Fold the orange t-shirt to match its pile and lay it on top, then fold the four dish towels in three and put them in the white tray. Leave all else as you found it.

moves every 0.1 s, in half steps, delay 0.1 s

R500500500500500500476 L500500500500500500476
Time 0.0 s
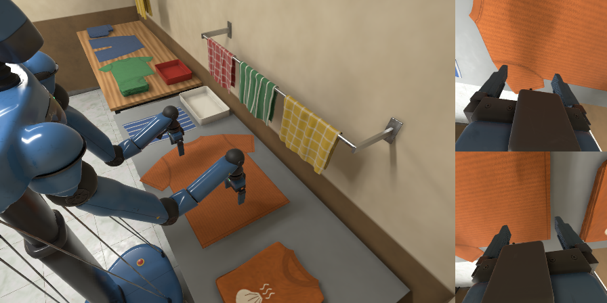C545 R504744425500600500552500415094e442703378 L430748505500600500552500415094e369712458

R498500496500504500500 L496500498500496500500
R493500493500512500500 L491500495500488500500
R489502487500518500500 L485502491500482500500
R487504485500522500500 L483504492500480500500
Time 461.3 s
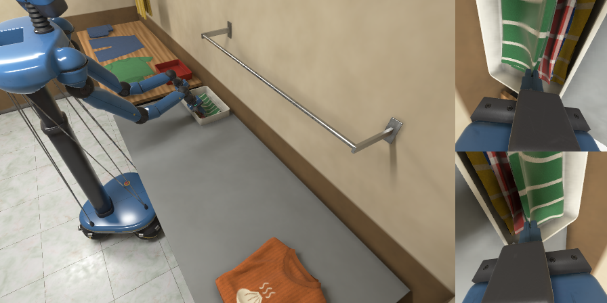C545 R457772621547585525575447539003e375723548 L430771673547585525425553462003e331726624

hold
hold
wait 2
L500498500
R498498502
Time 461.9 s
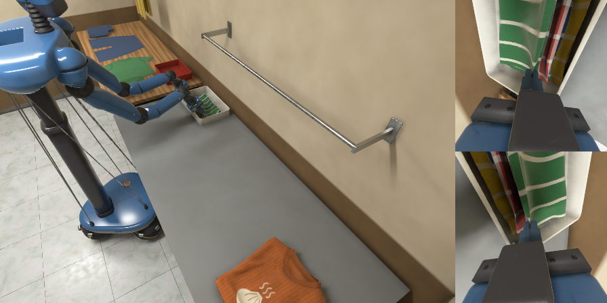C545 R457773621547585524575447539003e375723548 L430772673547585524424553461003e331726624

hold
hold
hold
hold
R498502498 L498502498
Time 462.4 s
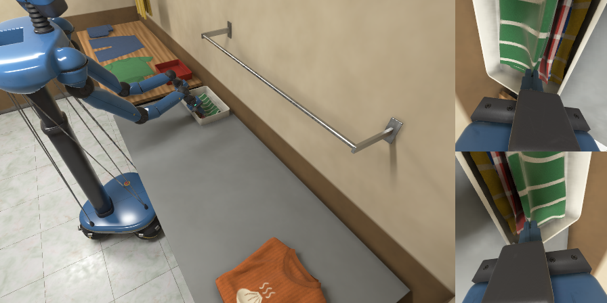C545 R457773621547585524575447539003e375723548 L430771673547585524424553461003e331726624

R496506496 L494504497
R493506495 L494504497
R494506497 L494504497
L496502496500498498500
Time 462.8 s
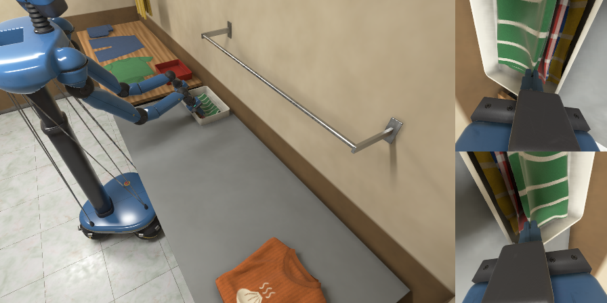C545 R456774620547585524575447539003e374724547 L429773672547585524424553461003e329727623

R498500498
L500500500
hold
hold
R500500500500500500514 L500500500500500500514
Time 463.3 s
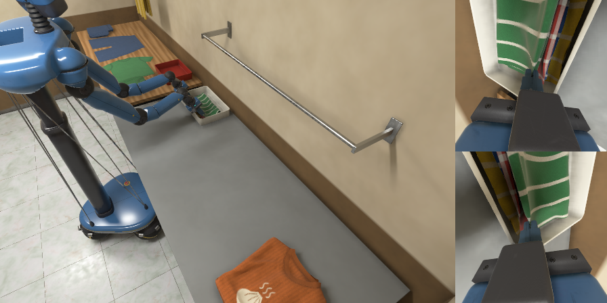C545 R456774620547585524575447539003e373724547 L429773672547585524425553461003e329728623

hold
L498498500
hold
hold
hold
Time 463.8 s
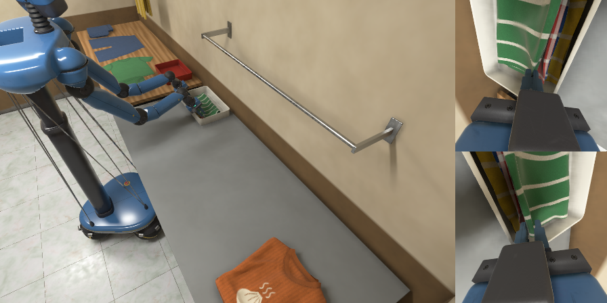C545 R456774620547585524575447539017e374724547 L429773672547585524425553461003e329728623

hold
hold
hold
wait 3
R498494498 L498494498
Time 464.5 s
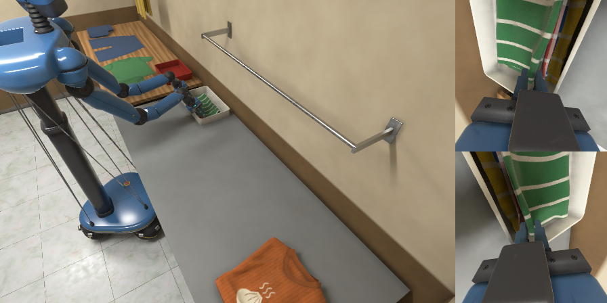C545 R456774620547585524575447539017e374724547 L429773672547585524425553461017e329728623

R494488497 L495488494
R491484495 L491484493
R491480493 L489480495
R489476493 L489476495500500502500
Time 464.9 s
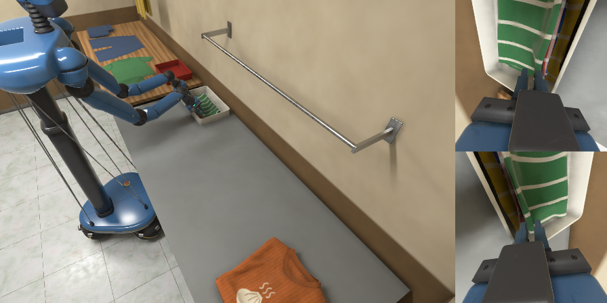C545 R454772619547585524575447539017e372725546 L427770671547585524425553461017e328729622

R489472493 L489474493
R489470493 L489470491
R487468493 L487468491
R487462491502498498500 L485464489502500498500
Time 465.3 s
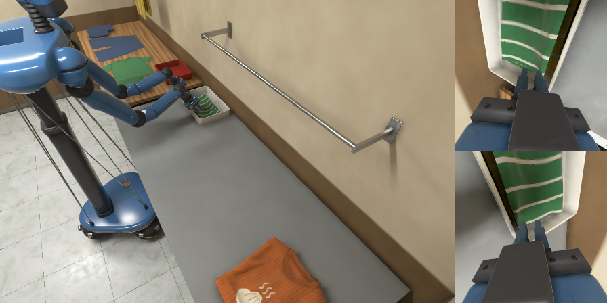C545 R452765618547585524575447539017e371727545 L425764670547585525425553461017e326730621

R487458489502498496500 L485462489504498496500
R489456489501500494500 L485460489504498496500
R489456491503498494500 L485458487501498494500
R489458491503498494500 L485458487503498494500
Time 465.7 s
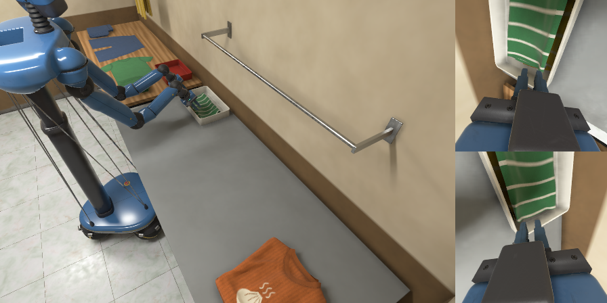C545 R449756616550583526573444539017e368729543 L421755667549583527427556461017e323732619

R489458491503498494500 L487460489503498494500
R491460491503498494500 L487464489503498494500
R493466493503498494500 L489468491503500494500
R496480496 L493480495
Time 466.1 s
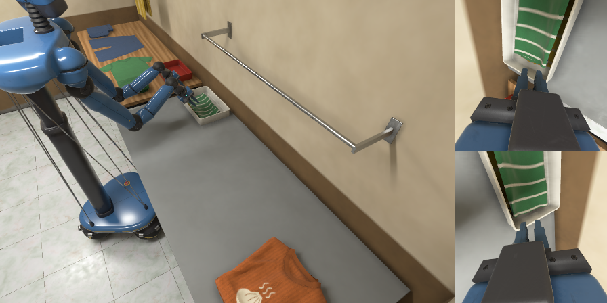C545 R447747614553579530569439538017e366731541 L418747665553579530430561462017e321733618

R498492498
hold
hold
hold
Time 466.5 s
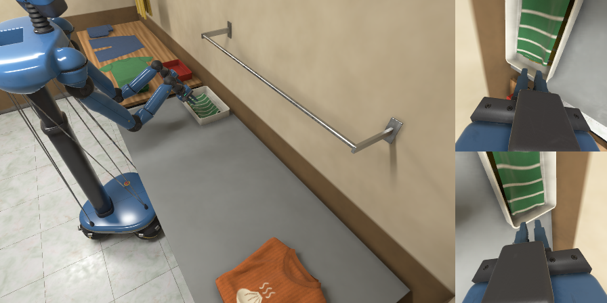C545 R447745613554579530569438538017e366731541 L418745664554579530431561462017e320733618

hold
R491494487500500500540 L487494493500498500540
R483488473500500500540 L477488488500498500540
R479484464500500500540 L468484485500500500540
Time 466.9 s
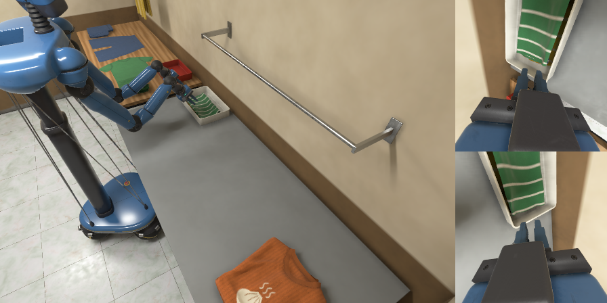C545 R445744611554579530569438538017e365732539 L416745663553579530431561462017e319734617

R476482460500500500540 L464482481500500500540
R474482458500500500540 L460482480500500500540
R474480456500502500540 L460480482500500500540
R474480456500502500540 L460480482500500500540
